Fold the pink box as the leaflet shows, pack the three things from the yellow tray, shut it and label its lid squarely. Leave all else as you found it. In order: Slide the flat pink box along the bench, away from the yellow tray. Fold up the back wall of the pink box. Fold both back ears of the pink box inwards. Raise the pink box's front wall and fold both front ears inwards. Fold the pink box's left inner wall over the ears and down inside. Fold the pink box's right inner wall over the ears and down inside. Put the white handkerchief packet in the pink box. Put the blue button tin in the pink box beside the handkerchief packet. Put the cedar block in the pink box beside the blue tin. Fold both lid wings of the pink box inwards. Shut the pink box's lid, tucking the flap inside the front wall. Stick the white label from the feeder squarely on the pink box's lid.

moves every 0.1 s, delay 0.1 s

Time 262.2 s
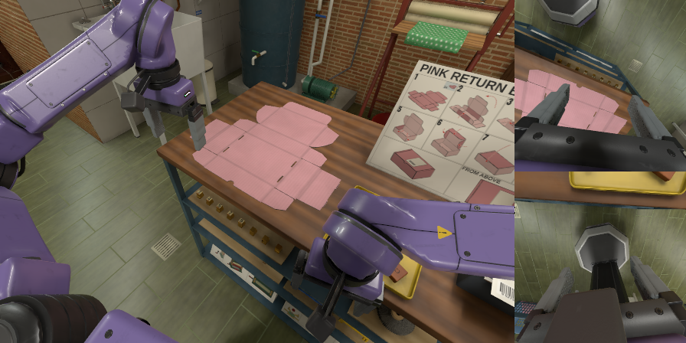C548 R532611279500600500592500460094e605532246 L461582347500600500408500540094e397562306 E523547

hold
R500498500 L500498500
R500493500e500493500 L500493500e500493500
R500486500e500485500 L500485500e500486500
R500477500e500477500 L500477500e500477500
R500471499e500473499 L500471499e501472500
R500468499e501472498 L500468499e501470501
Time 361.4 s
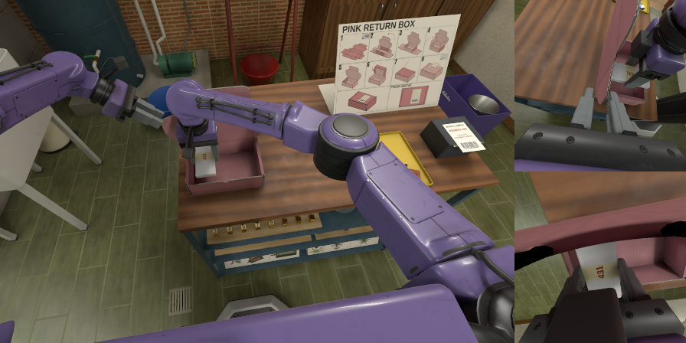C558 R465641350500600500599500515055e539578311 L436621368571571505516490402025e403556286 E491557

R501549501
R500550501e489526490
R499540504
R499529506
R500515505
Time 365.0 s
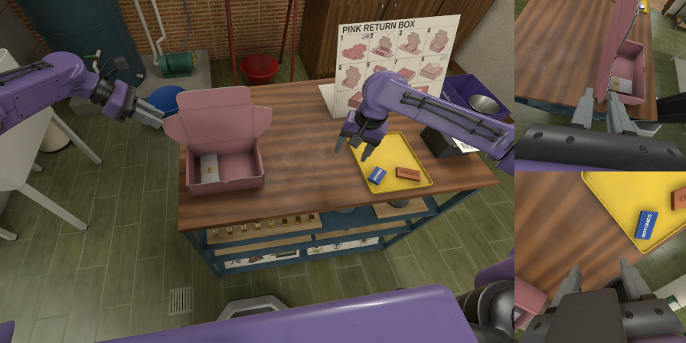C558 R568637351499600500592501460064e622573284 L436621368571571505516490402025e403556286 E491557

R568542493500519499500
R547534495500513499500
R524519497
hold
hold
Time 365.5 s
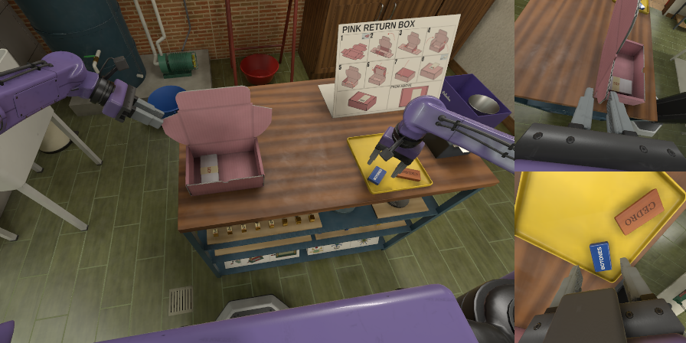C558 R597651348500600500577500437064e627573273 L436621368571571505517490402025e403556286 E491557

R499500500500500500500
R500500500
R500502500500500500490
R500514500
R499526500
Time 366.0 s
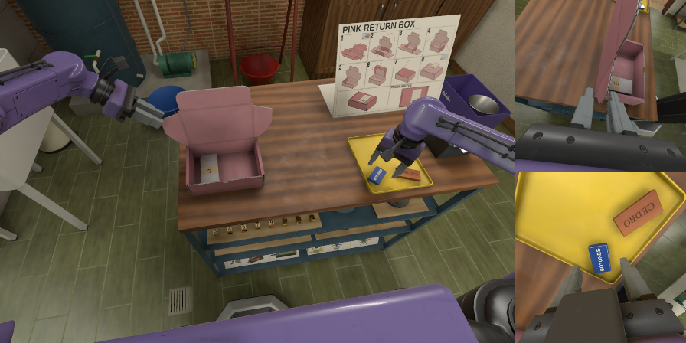C558 R597652348500600500577500436064e628573273 L436621368571571505516490402025e403556286 E491557

R499530500
R499525500
R500515500
hold
hold
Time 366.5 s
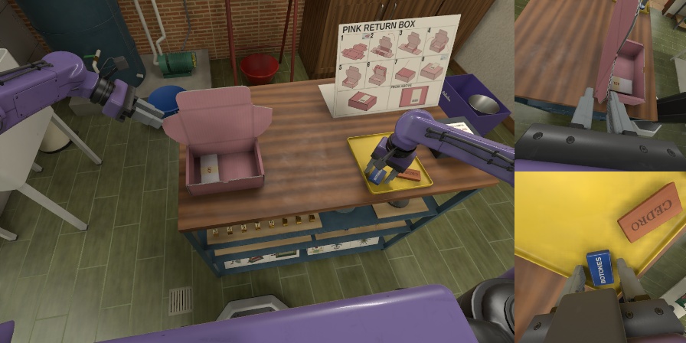C558 R597662348500600500577500436054e626575276 L436621368571571505517490402025e403556286 E491557

hold
hold
R500500500500500500460
R500500500500500500460
R500499499500500500460
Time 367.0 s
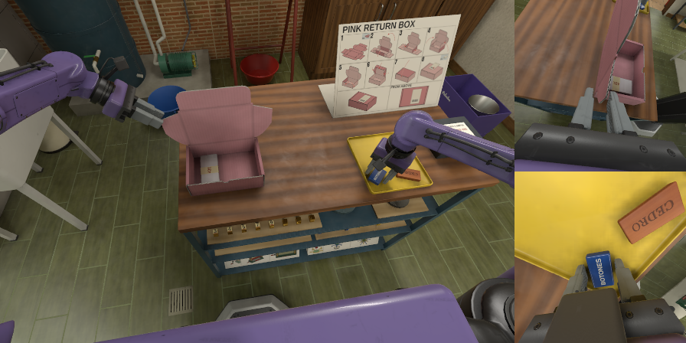C558 R597662348500600500577500436036e626575276 L436621368571571505517490402025e403556286 E491557

R500499499500500500490
R499486500500500500490
R497462501500499500490
R485445503500495500500e503491495
R465444504500489500500e498494505
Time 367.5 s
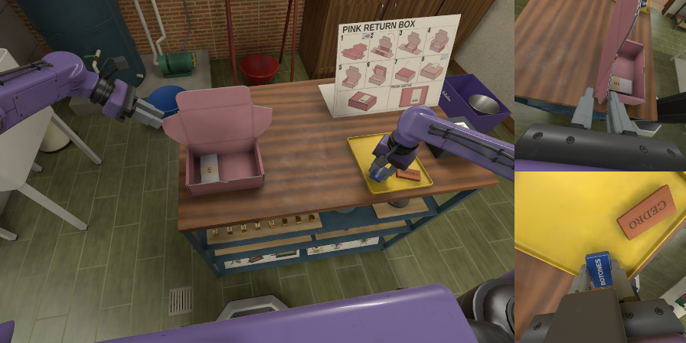C558 R596655348500600501578500437035e627574275 L436621368571571505516490402025e403556286 E491557

R445459505499482500500e490499519
R430475508499477500500e481501533
R424486510499474500500e475503539
R421492510500473500500e468504544
R421493509500474500500e465506542
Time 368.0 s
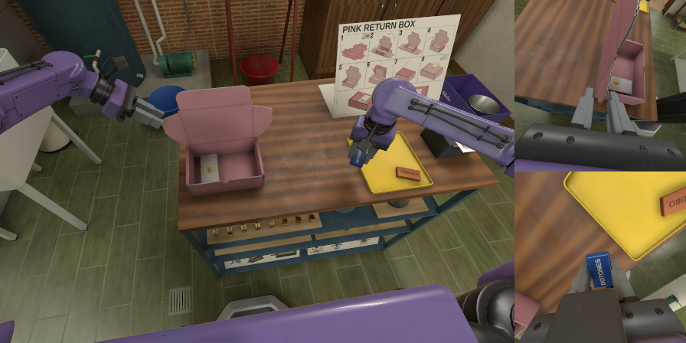C558 R576641351500600500590500457035e623573283 L436621368571571505517490402025e403556286 E491557

R421494508500474501500
R421494508500474501500
R421494509500474501500
R421494508501476500500e447503536
R421495506501480500500e444505532
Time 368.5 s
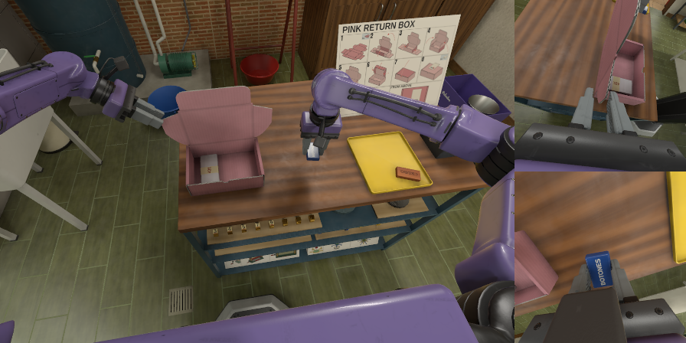C558 R542639355500600499600500495035e605575301 L436621368571571505517490402025e403556286 E491557

R421497503501486500500e442505527
R421498500501491501500e438503524
R421500497e436503519
R421501496e434502514
R422505495e431503509
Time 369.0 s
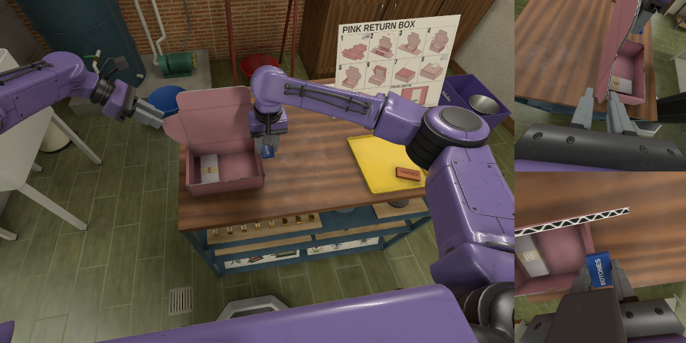C558 R506638356500600500599500516035e580576313 L436621368571571505517490402025e403556286 E491557

R423511494e429506503
R437513494e441508498
R461510495
hold
hold
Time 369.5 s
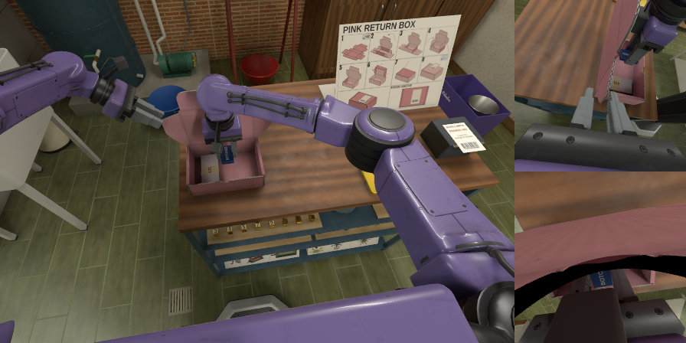C558 R480642354500600500599500516035e554578314 L436621368571571505517490402025e404556286 E491557

hold
hold
hold
R500516501
R500533502
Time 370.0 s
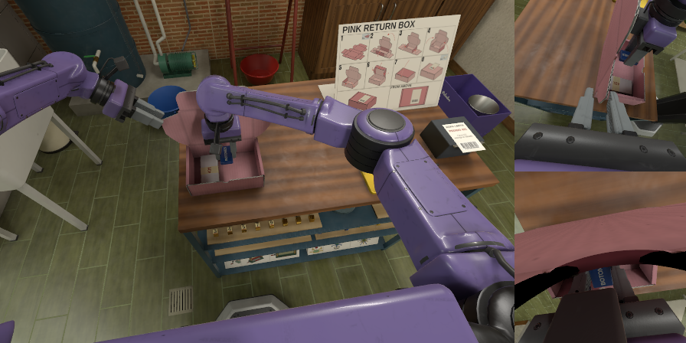C558 R480642354500600500599500515035e554578314 L436621368571571505516490402025e403556286 E491557

R501548502e491524495
R501550503500500500500e490526493
R501541502
R500529501
R500516500
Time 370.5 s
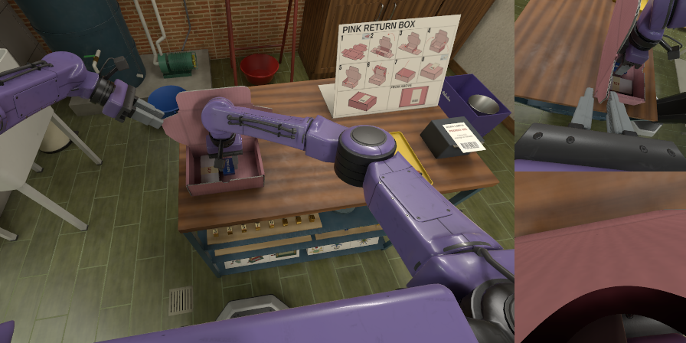C558 R480658354500600499599500515035e550586312 L436621368571571505517490402025e403556286 E491557

R500507500
hold
hold
hold
R500499500500500500510
R500499500500500500509
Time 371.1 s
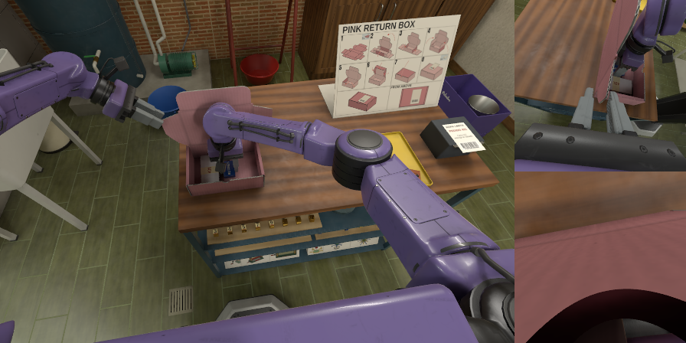C558 R480662355500600500599500515035e549588311 L436621368571571505517490402025e403556286 E491557

R500495500
R500473500
R502448500e513476508
R512431501e525467510
R526433501e534471509
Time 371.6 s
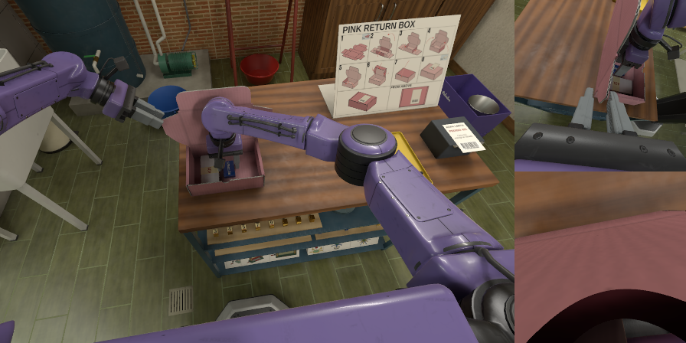C558 R480658355500600500599500515044e551584312 L436621368571571505516490402025e403556286 E491557

R548452503e550477506
R567474505e564486500
R580491506499504500500e572492494
R584497504499509500500e572495488
R585499500499520499500e571496481
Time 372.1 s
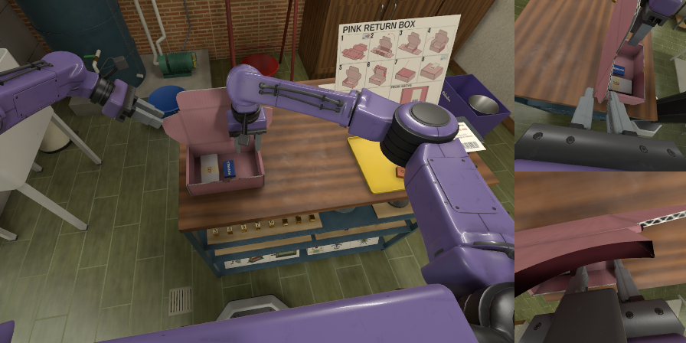C558 R499637356499600501599500515044e572575314 L436621368571571505516490402025e403556286 E491557

R584499497499529499500e566495477
R584500495499537499500e563493472
R584500495499541500500e559493468
R585501494499543500500e557493463
R585501494499543500500e552494460
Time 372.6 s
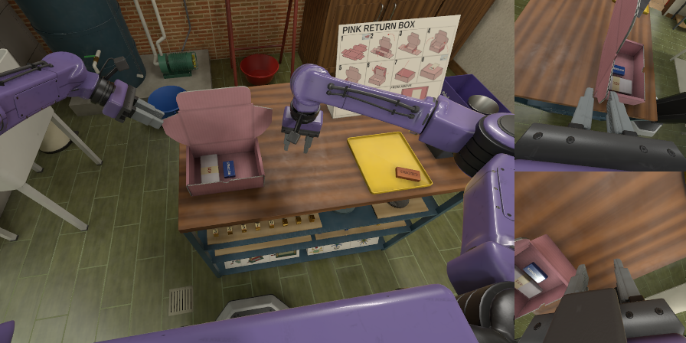C558 R530637356500600501598500481044e600573304 L436621368571571505516490402025e403556286 E491557

R584501494499543500500e546495459
R584500494499543499500e540495459
R584501493499543499500e536497457
R584501494499543499500
R583503494500543500500
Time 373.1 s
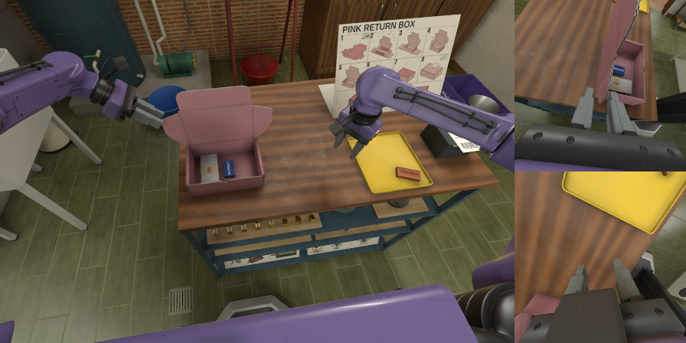C558 R569636353500600500564500423044e620571287 L436621368571571505516490402025e403556286 E491557

R583508494500542500500
R581517494500541500500
R578525495500539499500
R574535495500538499500
R567538496500535499500
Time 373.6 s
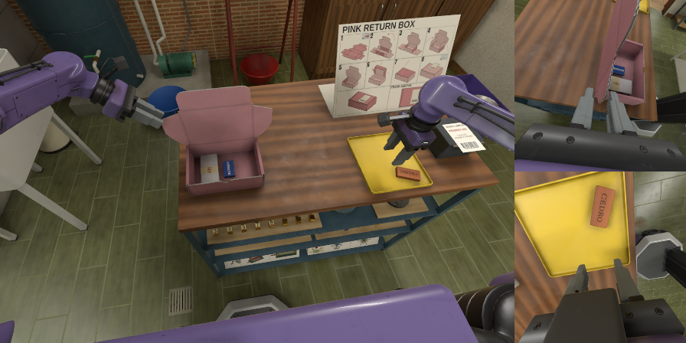C558 R603641351499600500509500400044e629570272 L436621368571571505516490402025e403556286 E491557

R547530496500524500500
R525516498
hold
hold
R499500500500500499500
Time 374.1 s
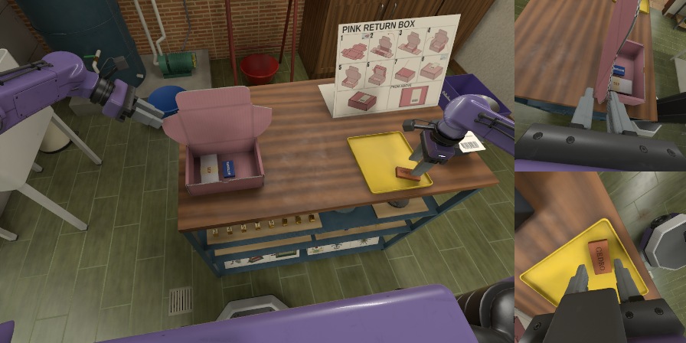C558 R621652349499600500476500403044e629571270 L436621368571571505517490402025e403556286 E491557

hold
hold
R500514500500500500503
R501526500500501500500
R501532499
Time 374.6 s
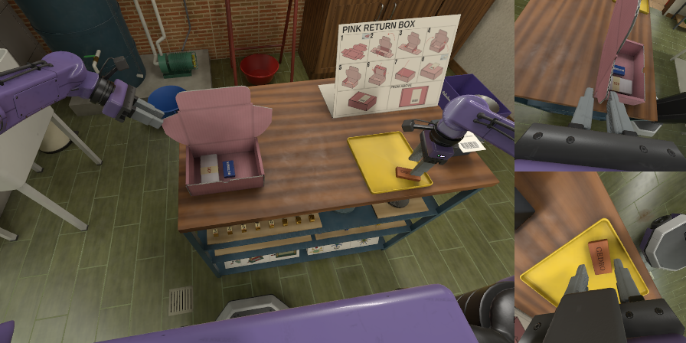C558 R621652350500600500476500403047e629572270 L436621368571571505517490402025e403556286 E491557

R501525500
R500515500
R500506500
hold
hold
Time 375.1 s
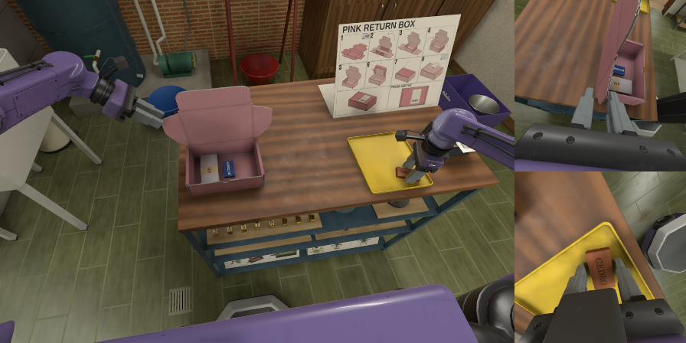C558 R622662349500600500475500403047e628573273 L436621368571571505517490402025e403556286 E491557

hold
R500500500500500500460
R500500500500500500460
R500499500500500500465
hold
R499495500
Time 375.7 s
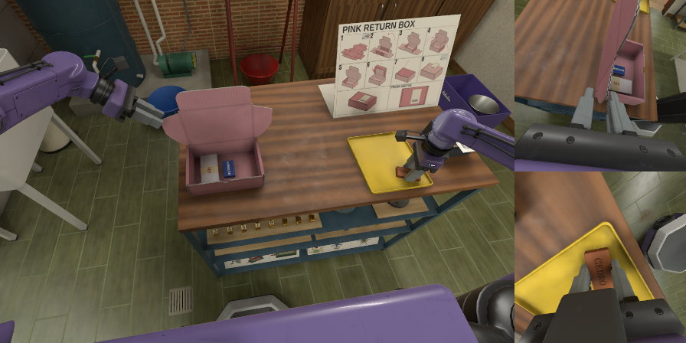C558 R622662349500600500475500403035e628573273 L436621368571571505516490402025e403556286 E491557

R498474500500499500500
R492450501500496500500
R474442502500485500500
R453451503500473500500e500495499
R436470504499463500500e495499511
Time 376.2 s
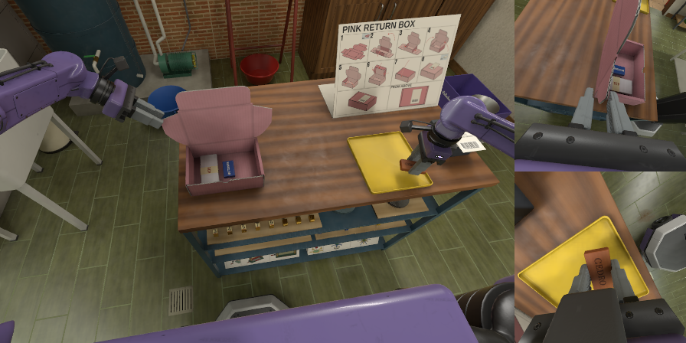C558 R620652350500600501478501403035e629571269 L436621368571571505516490402025e403556286 E491557

R428484506499458500500e490502520
R425492506499456500500e487501526
R424495505500455500500e484501530
R424496504500456501500e481502532
R425495505500456501500e477503535
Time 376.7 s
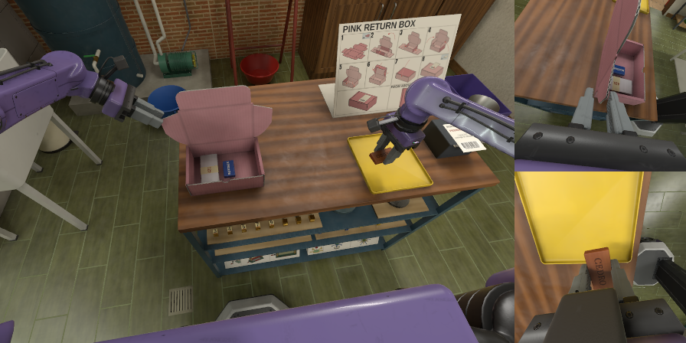C558 R591641352501600500538500407035e626571277 L436621368571571505516490402025e403556286 E491557

R425496505500456501500e473503537
R425496506500456500500e469503538
R425496505500456500500e465504538
R425495505500456500500e461507537
R424495505500456500500
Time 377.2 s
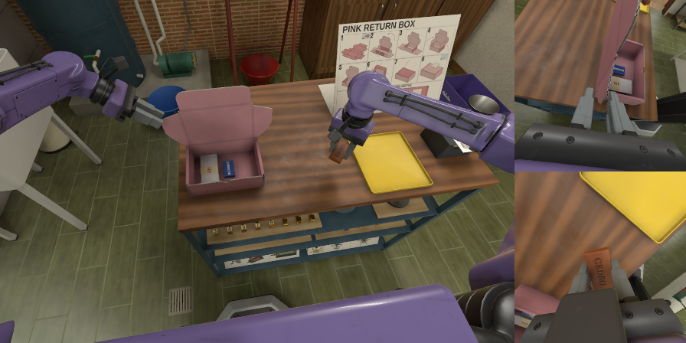C558 R562640354500600500582500443035e614572293 L436621368571571505517490402025e403556286 E491557

R423495505500458501500
R421497504500462501500e447505533
R420497504501469501500e443505530
R418499503501479501500e437506527
R418500501501488500500e434504522
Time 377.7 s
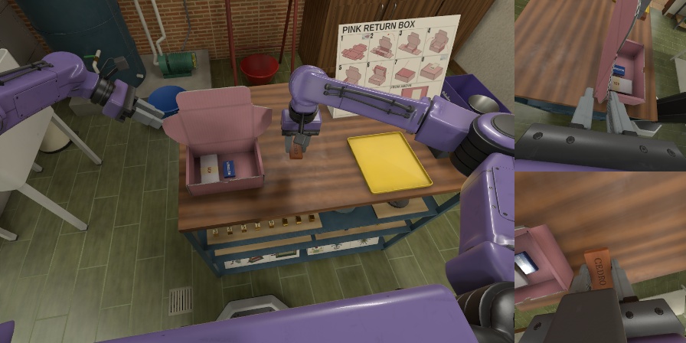C558 R527638357500600499600500505035e594574308 L436621368571571505517490402025e403556286 E491557

R419507498e432507516
R425513495e435508510
R447512496
R472507498
R493502500
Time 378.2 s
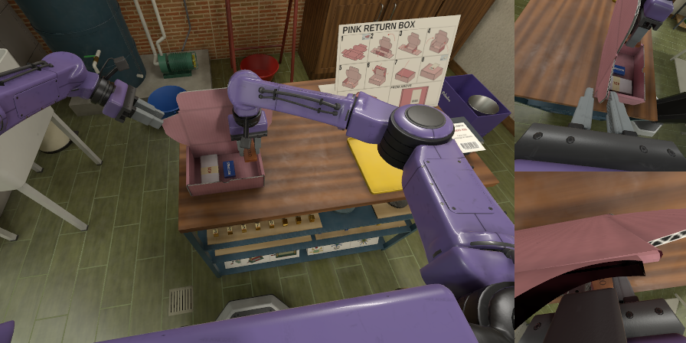C558 R495641356501600499599499517035e567577315 L436622368571571505517490402025e403556286 E491557

hold
hold
hold
hold
R500517501
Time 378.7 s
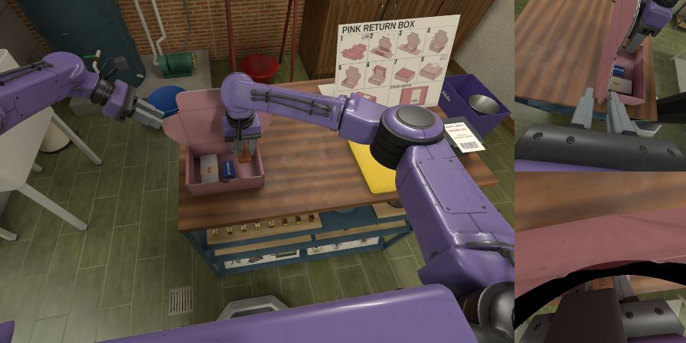C558 R492642356500600500599500516035e565577315 L436621368571571505517490402025e403556286 E491557

R501534501e497518497
R501549501e493526496
R500549502e492527495
R500540502
R500529501
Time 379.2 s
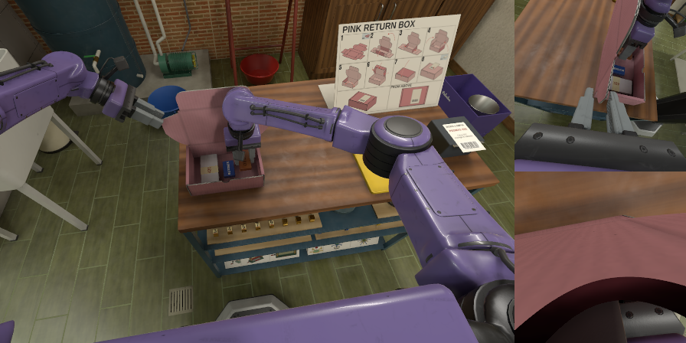C558 R493652356500600500599500516035e563584314 L436621368571571505517490402025e403556286 E491557

R500515500
hold
R500501500
hold
hold
R500500500500500500510
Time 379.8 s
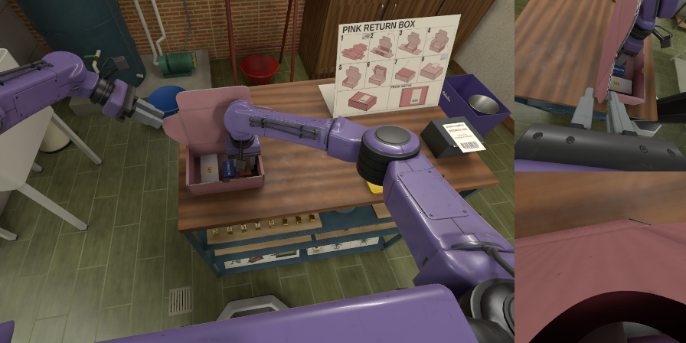C558 R493662357500600500599500516035e561587313 L436621368571571505517490402025e403556286 E491557

R500500500500500500509
hold
hold
R500487500
R500464500e507484504
R500441500e510473506
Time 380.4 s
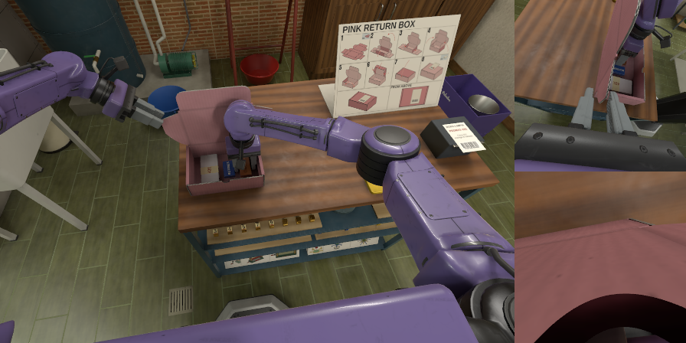C558 R493662357500600500599500516044e561587313 L436621368571571505516490402025e403556286 E491557

R501429500e510468506
R505434496499506504500
R515448492496517511500
R527462492492528517500
R540468499489535518500e563492488
